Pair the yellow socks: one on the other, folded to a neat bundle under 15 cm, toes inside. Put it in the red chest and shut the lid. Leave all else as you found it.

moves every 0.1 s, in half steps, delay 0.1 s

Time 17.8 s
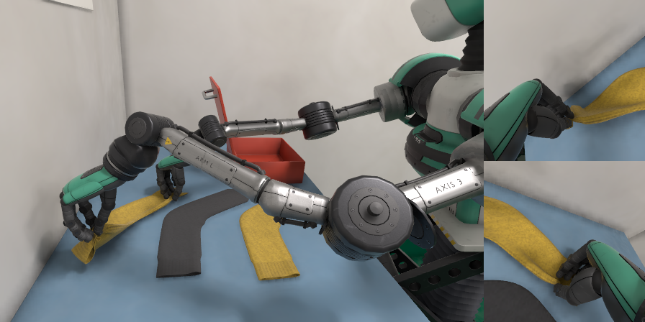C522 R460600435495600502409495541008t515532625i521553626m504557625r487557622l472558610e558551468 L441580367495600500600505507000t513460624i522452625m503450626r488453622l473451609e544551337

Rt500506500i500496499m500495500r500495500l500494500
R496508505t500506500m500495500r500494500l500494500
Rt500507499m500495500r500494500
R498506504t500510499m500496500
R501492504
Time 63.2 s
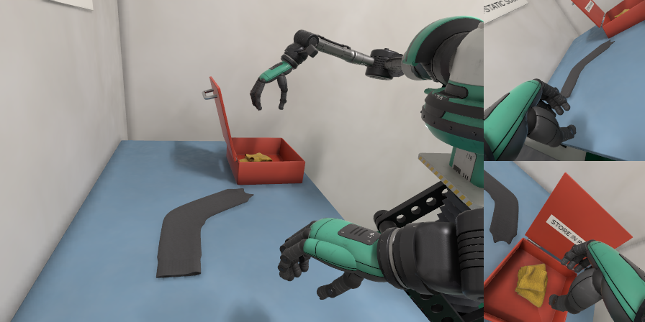C522 R527548496505600501402505482055t515512625i521582625m504582626r488583622l472584609e624514534 L531573336477594525563534430026t515474625i521433625m504433625r487433622l472431609e638531288

hold
hold
hold
R468468491t500506500i500494500m500494500r500494500l500493500
R437436485t500511500i500489500m500488500r500489500l500488500
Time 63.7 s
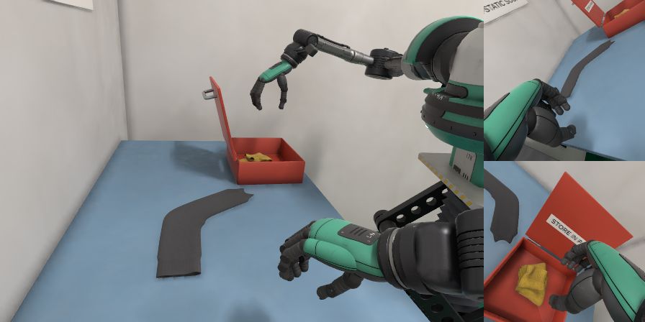C522 R527548496506600501402506482055t515512625i521582625m504582626r488582622l472584609e624514534 L531573336477594525563534430026t515474625i521433625m504433625r487433622l472431609e638531288

R416416477t500512500i500488500m500488500r500488500l500487500
R416418477t500501499i500499500m500499499r500494500l500495500
R418420476501500502500t500510498i499495499m500497499r500495500l500497500
R419422478t500502500i500498500m500497500
R413434477t500503500i500496500
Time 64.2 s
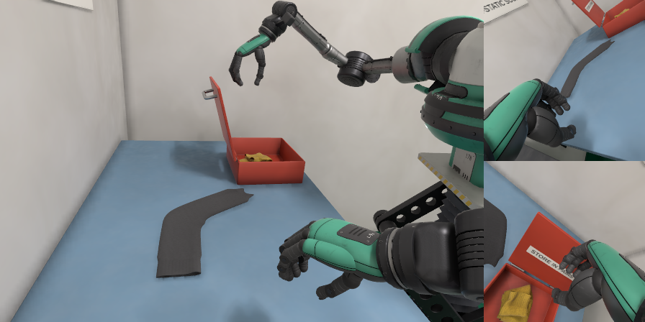C522 R506528490506600501402506482031t515525624i521570625m504571625r488569622l472571609e598518525 L531573336477594525563534430026t515474625i521433625m504433625r487433622l472431609e638531288

R405452478500500503500t500504499i500498500m500499500
R397474479t502520494i499490497m500495498
R396492480t500503500i500499500m500499500
R400510482t501509498i500495499m500496499
R411524484t499489503i500505502m500502501
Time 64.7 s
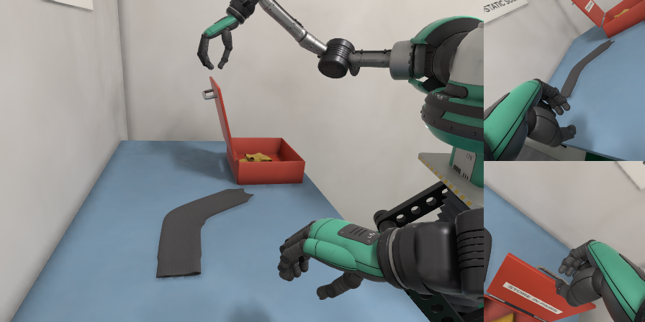C522 R482520485506600500402506481015t516535622i521564624m504566625r488568622l472570609e576510508 L531573336477594525563534430026t515474625i521433625m504433625r487433622l472431609e638531288

R438542491i500503501
R468554497m500502501
R487564502e508526507
R497560502
R500538503
